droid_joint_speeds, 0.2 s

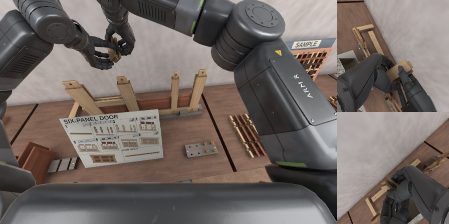R joints 107 -9 -83 60 78 -77 141, 536 216 464, 18 76 -63, 61 -59 -54, 23, tips 16 28 124, 21 65 126, 4 66 125, -13 65 121, -28 64 109. L joints 83 54 -57 117 64 -96 160, 509 217 442, 64 -57 -52, -22 -78 59, 50, tips 15 -14 124, 21 -79 126, 3 -79 125, -13 -80 122, -27 -81 109. Torso joints 389. Base. Head 0 55. Camera 64 1 672, 57 0 -82, 0 -100 0

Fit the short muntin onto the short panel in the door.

[0.00, 0.00, 0.00, 0.00, 0.00, 0.00, 0.00, 0.92, 0.000, 0.000, 0.000, 0.000, 0.000, 0.000, 0.000, 0.000, 0.000, 0.000, 0.000, 0.000, 0.000, 0.000, 0.000, 0.07, 0.28, 0.19, 0.17, 0.28, -0.10, -0.08, 0.48, 0.000, 0.000, 0.000, 0.000, 0.000, 0.000, 0.000, 0.000, 0.000, 0.000, 0.000, 0.000, 0.000, 0.000, 0.000, 0.000, 0.000, 0.000, 0.00, 0.00, 0.00]
